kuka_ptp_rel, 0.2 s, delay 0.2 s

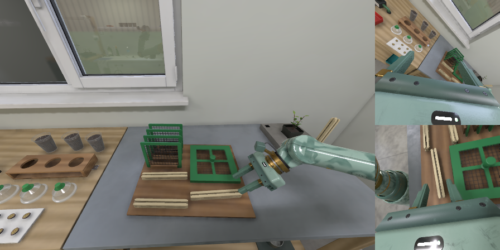R joints -28 82 21 125 127 -58 136, 379 -282 92, 17 67 -72, 97 -26 -1, 44. L joints 3 71 87 143 -111 123 17, 303 364 425, 84 -22 -50, 1 -91 42, 110. Torso joints 251. Base. Head -19 35. Camera 187 -28 522, 77 -26 -58, -32 -95 0

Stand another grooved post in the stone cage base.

R: PTP_REL {A1 1.10, A2 8.59, A3 -9.51, A4 -0.41, A5 0.91, A6 13.57, A7 -8.07}
L: PTP_REL {A1 -0.03, A2 -0.04, A3 -0.02, A4 -0.03, A5 -0.03, A6 -0.02, A7 -0.06}
